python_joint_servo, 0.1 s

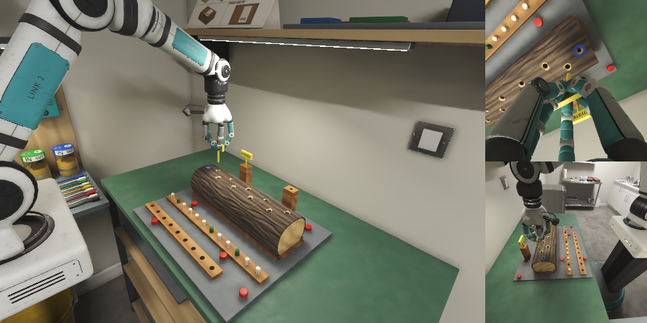R joints -13 29 86 0 64 13, 635 136 221, 0 0 -100, 100 1 0, 18, tips 0 -10 146, 10 -3 147, 11 18 147, -11 18 147, -9 -3 150. Torso joints 720. Base. Camera 132 -538 561, 62 66 -43, 74 -67 4
arm.servo_j([-0.232, 0.514, 1.507, -0.003, 1.118, 0.228])
arm.gripper.move(0.018)
arm.move_thumb(0.000, -0.010, 0.146)
arm.move_index(0.010, -0.003, 0.147)
arm.move_middle(0.011, 0.018, 0.147)
arm.move_ring(-0.011, 0.018, 0.147)
arm.move_little(-0.009, -0.003, 0.150)
torso.move(0.720)
base.move(0.000, 0.000, 0.000)

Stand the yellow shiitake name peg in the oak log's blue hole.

arm.servo_j([-0.290, 0.518, 1.527, 0.003, 1.095, 0.283])
arm.gripper.move(0.003)
arm.move_thumb(0.000, -0.006, 0.144)
arm.move_index(0.006, 0.000, 0.144)
arm.move_middle(0.010, 0.013, 0.145)
arm.move_ring(-0.009, 0.011, 0.144)
arm.move_little(-0.002, 0.002, 0.146)
